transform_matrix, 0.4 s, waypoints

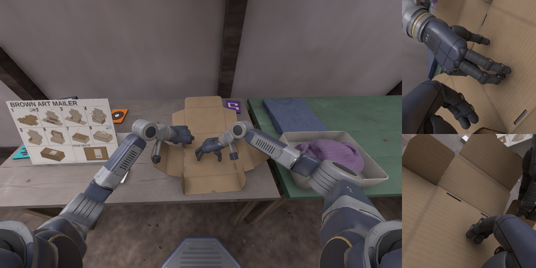R 491 -39 16, 1 2 -100, 11 99 2, 85, tips 15 -4 124, 24 96 125, 7 97 125, -10 40 66, -21 39 60. L 550 84 79, 51 3 -86, -6 100 -1, 20, tips 14 -28 124, 23 -63 126, 7 -63 125, -10 -42 58, -22 -41 53. Base. Head 0 48. Camera 108 1 623, 67 0 -74, 0 -100 0
right matrix: -0.994 0.108 0.006 0.491 0.108 0.994 0.017 -0.039 -0.004 0.017 -1.000 0.016; gripper: 0.085; thumb: 0.015 -0.004 0.124; index: 0.024 0.096 0.125; middle: 0.007 0.097 0.125; ring: -0.010 0.040 0.066; little: -0.021 0.039 0.060
left matrix: -0.857 -0.062 0.511 0.550 -0.057 0.998 0.026 0.084 -0.512 -0.007 -0.859 0.079; gripper: 0.020; thumb: 0.014 -0.028 0.124; index: 0.023 -0.063 0.126; middle: 0.007 -0.063 0.125; ring: -0.010 -0.042 0.058; little: -0.022 -0.041 0.053
base: 0.000 0.000 0.000
head: 0.000 0.839

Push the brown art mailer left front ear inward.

right matrix: -0.994 0.107 -0.008 0.490 0.107 0.994 -0.003 -0.044 0.008 -0.004 -1.000 -0.001; gripper: 0.071; thumb: 0.014 0.010 0.125; middle: 0.006 0.083 0.126; ring: -0.010 0.040 0.065; little: -0.022 0.039 0.059
left matrix: -0.863 -0.063 0.501 0.551 -0.057 0.998 0.027 0.083 -0.502 -0.006 -0.865 0.085; gripper: 0.034; thumb: 0.014 -0.022 0.124; index: 0.023 -0.071 0.125; middle: 0.007 -0.070 0.125; ring: -0.010 -0.041 0.063; little: -0.021 -0.040 0.058
head: -0.002 0.838
